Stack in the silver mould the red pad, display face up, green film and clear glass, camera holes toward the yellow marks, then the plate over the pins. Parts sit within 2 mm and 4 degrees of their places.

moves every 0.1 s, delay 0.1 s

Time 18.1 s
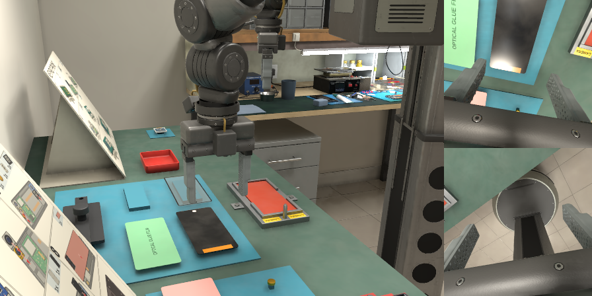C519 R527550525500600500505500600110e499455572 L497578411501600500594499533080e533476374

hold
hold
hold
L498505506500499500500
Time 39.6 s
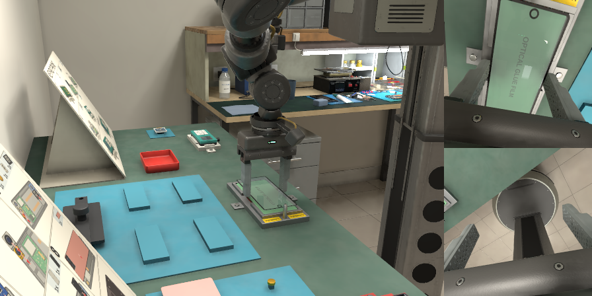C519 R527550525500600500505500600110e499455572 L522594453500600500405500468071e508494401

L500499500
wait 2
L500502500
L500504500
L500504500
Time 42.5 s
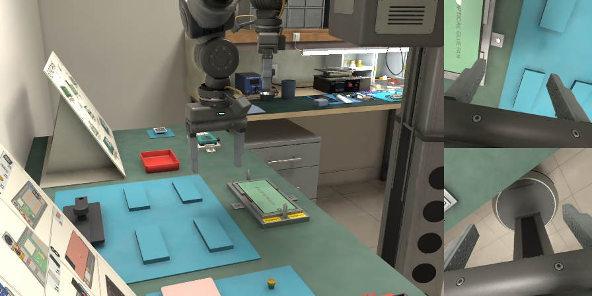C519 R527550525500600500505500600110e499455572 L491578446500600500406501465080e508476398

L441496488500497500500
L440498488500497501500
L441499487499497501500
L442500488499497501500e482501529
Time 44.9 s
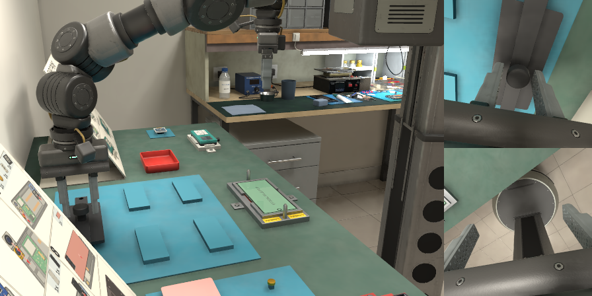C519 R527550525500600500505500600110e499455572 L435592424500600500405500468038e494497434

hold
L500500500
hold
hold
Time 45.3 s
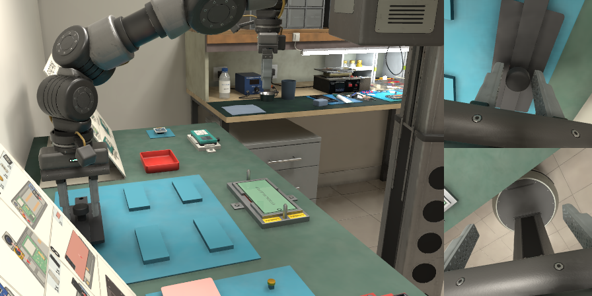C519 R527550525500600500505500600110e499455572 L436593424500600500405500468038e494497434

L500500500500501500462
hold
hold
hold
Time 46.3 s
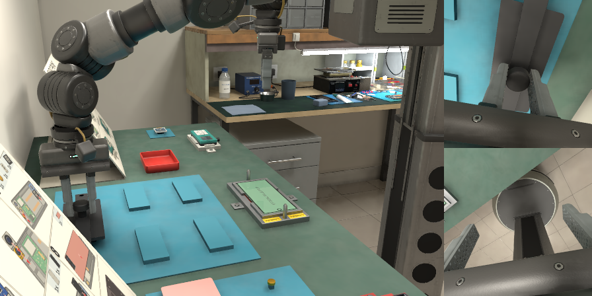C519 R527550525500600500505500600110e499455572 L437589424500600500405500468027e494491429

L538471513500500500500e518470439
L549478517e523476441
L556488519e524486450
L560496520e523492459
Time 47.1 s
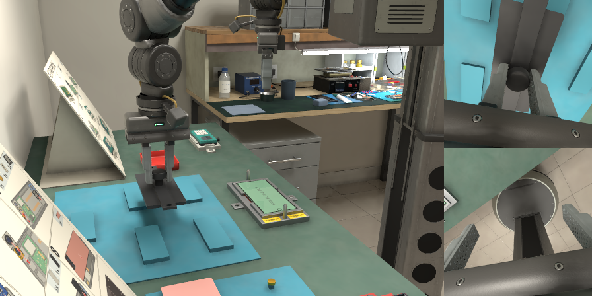C519 R527550525500600500505500600110e499455572 L475580437499600500405499468027e509481396

L562500520
L561500520
L560500521e502505498
L561501520e498506503
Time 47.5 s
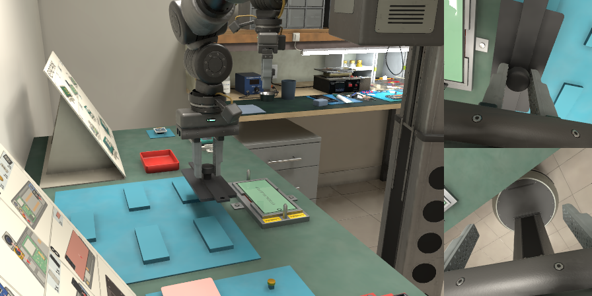C519 R527550525500600500505500600110e499455572 L498580445499600500405499468027e512484393

L558502519e495509507
L552504517e492512512
L542506515e491514514
L529509510e494515510
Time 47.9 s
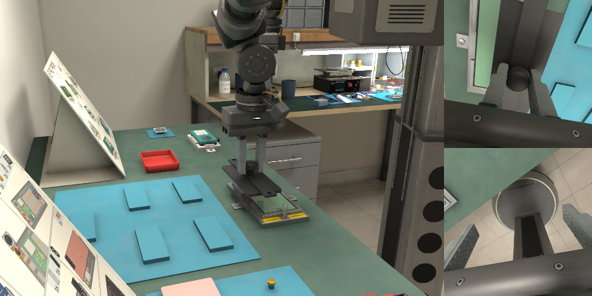C519 R527550525500600500505500600110e499455572 L518582451500600500405500468027e510488397

L517510506e497513506
L507507502e499507504
Le499501502
hold
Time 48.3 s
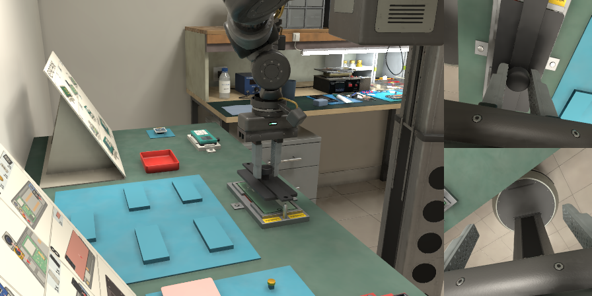C519 R527550525500600500505500600110e499455572 L522585453500600500405500468027e509491399

hold
L500502500
L501505500501500500500
L501507500
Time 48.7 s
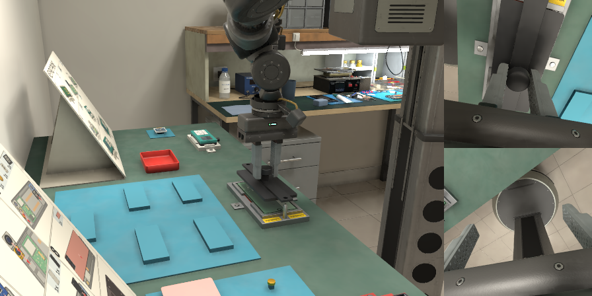C519 R527550525500600500505500600110e499455572 L522586453500600500405500468027e509492398

L501508500
L500508501
L500509501
L500508500
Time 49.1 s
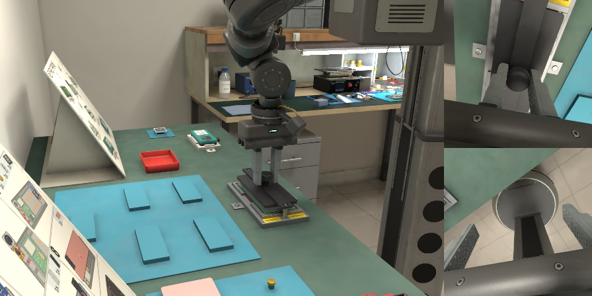C519 R527550525500600500505500600110e499455572 L522589453500600501405500468027e510494398

L500506500
L500503500
L500502500
hold
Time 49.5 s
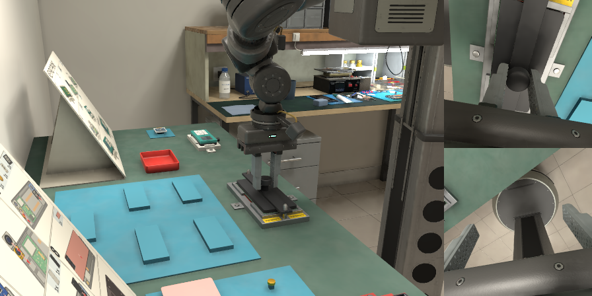C519 R527550525500600500505500600110e499455572 L522591453500600501405500468027e511496398

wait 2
L500500500500500500540
L500500500500500500540
L500500501500500500540
L500500501500500500540
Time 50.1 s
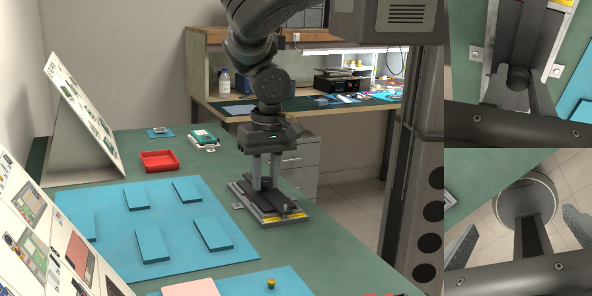C519 R527550525500600500505500600110e499455572 L522591453500600501405500468039e511496398

L501500500500500500534
L501500500
hold
hold
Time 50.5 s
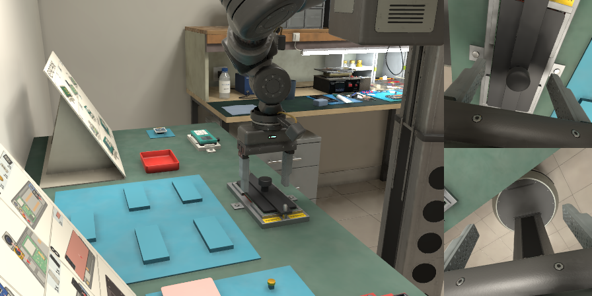C519 R527550525500600500505500600110e499455572 L522591453500600501405500468080e511496398

L500495500
L499487501
L496476504
L492465510
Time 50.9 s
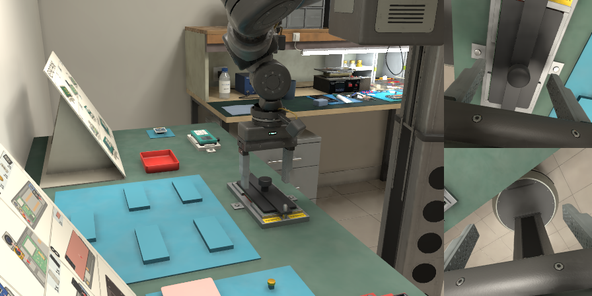C519 R527550525500600500505500600110e499455572 L522587453500600501405500468080e510493398

L488459516e482466519
L485459522e477456526
L486465520e480455526
L488471516
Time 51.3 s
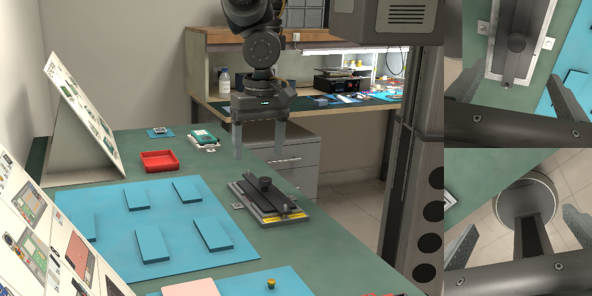C519 R527550525500600500505500600110e499455572 L516572460500600501405500468080e502478406

L494481509
L498491504
hold
L500500500
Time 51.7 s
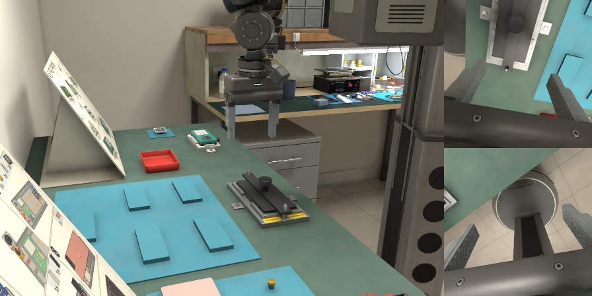C519 R527550525500600500505500600110e499455572 L515567462500600501405500468080e501473409

hold
hold
hold
hold
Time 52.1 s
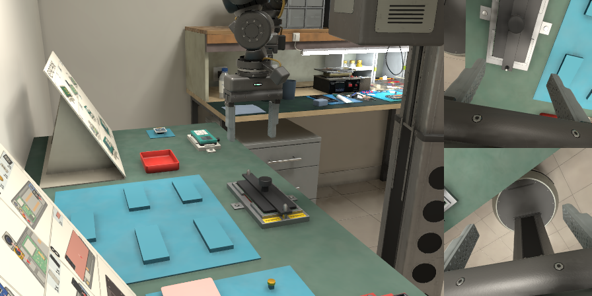C519 R527550525500600500505500600110e499455572 L515567463500600501405500468080e501473409

hold
hold
hold
hold
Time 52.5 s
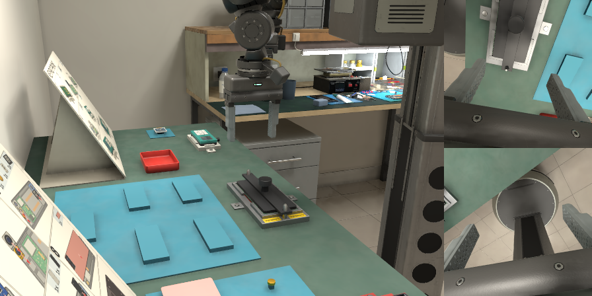C519 R527550525500600500505500600110e499455572 L515567462500600501405500468080e501473409

hold
hold
hold
hold
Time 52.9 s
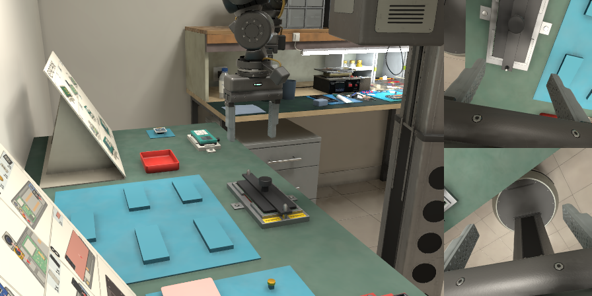C519 R527550525500600500505500600110e499455572 L515567462500600501405500468080e501473409

done
